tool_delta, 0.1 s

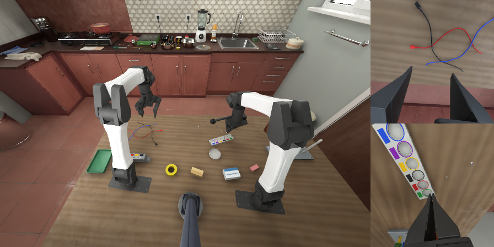R 259 599 461, 19 98 4, -22 0 98, 3. L -217 522 515, 0 100 -1, -99 0 13, 75. Camera 643, 0 75 66, 100 0 0

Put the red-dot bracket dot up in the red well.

R509486500501517500497 L500500500
